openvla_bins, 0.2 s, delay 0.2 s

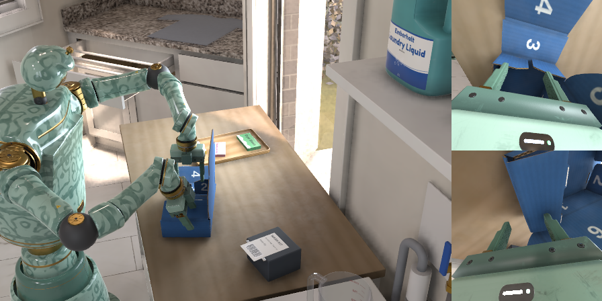R -105 196 1618, 33 66 68, 5 -73 68, 69. L -122 93 1833, 4 87 49, 100 -1 -6, 73. Base. Camera 1057, -3 -87 -49

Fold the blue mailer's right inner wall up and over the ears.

130 135 137 113 144 113 71 128 128 128 128 128 128 171 128 128 128
